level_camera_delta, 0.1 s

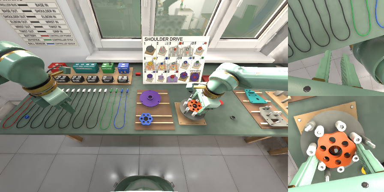R 268 412 270, 0 99 13, 0 -13 99, 73. L -304 337 204, 0 100 0, 85 0 -52, 20. Base. Head 0 51. Camera 495, 0 78 63, 100 0 0

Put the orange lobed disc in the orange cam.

R500503500500500500491 L500500500500500500500
